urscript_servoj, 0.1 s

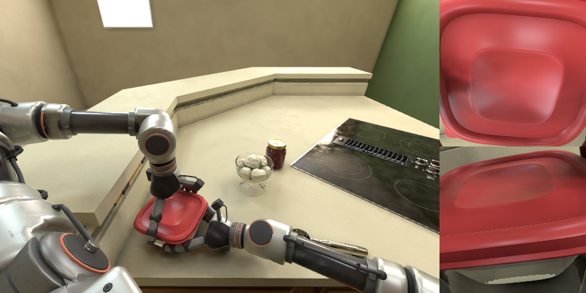R joints 75 -11 -98 89 133 -12 35, 328 384 955, -36 91 -19, 93 35 -8, 126, tips 0 -76 144, 23 76 145, 0 69 146, -23 66 147. L joints 26 104 -25 131 -81 81 -124, 320 412 998, 3 1 -100, -93 -36 -3, 126, tips 0 93 133, 23 -88 138, 0 -88 138, -23 -88 138. Torso joints 670. Base. Camera 116 59 1426, 65 58 -50, 67 -75 0
servoj([1.3084, -0.1982, -1.7065, 1.5463, 2.3298, -0.2048, 0.6109]) # right
rq_move(0) # right
set_thumb([0.000, -0.076, 0.144]) # right
set_index([0.023, 0.076, 0.145]) # right
set_middle([0.000, 0.069, 0.146]) # right
set_ring([-0.023, 0.066, 0.147]) # right
servoj([0.4494, 1.8152, -0.4440, 2.2907, -1.4154, 1.4161, -2.1627]) # left
rq_move(0) # left
set_thumb([0.000, 0.093, 0.133]) # left
set_index([0.023, -0.088, 0.138]) # left
set_middle([0.000, -0.088, 0.138]) # left
set_ring([-0.023, -0.088, 0.138]) # left
set_torso([0.670])
set_base([0.000, 0.000, 0.0000])

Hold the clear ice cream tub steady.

servoj([1.3199, -0.2021, -1.7110, 1.5460, 2.3334, -0.2032, 0.6189]) # right
rq_move(29) # right
set_thumb([0.000, -0.063, 0.149]) # right
set_index([0.023, 0.068, 0.148]) # right
set_middle([0.000, 0.053, 0.149]) # right
set_ring([-0.023, 0.053, 0.149]) # right
servoj([0.4410, 1.8104, -0.4662, 2.2908, -1.4351, 1.3987, -2.1618]) # left
set_thumb([0.000, 0.068, 0.146]) # left
set_index([0.023, -0.073, 0.146]) # left
set_middle([0.000, -0.073, 0.145]) # left
set_ring([-0.023, -0.073, 0.146]) # left
set_torso([0.669])
set_base([0.000, 0.000, 0.0002])
